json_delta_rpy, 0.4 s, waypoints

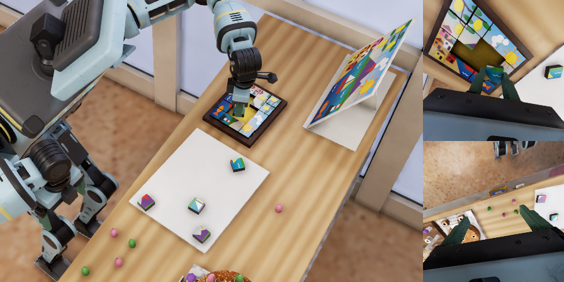R 357 -244 223, 0 0 -100, 0 100 0, 110. L 475 377 73, -1 -1 -100, 45 -89 1, 35. Base. Camera 1023 -700 1579, -29 50 -81, 82 57 5

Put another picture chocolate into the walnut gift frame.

{"right": {"position": {"x": 0.2, "y": -0.1, "z": 0.5}}, "left": {"position": {"x": -15.8, "y": 74.8, "z": -9.0}, "rotation": {"roll": 0.2, "pitch": 0.0, "yaw": -24.0}, "grip": 0.28}, "base": {"forward": 0.0, "left": 0.1, "turn_left": 0.0}}
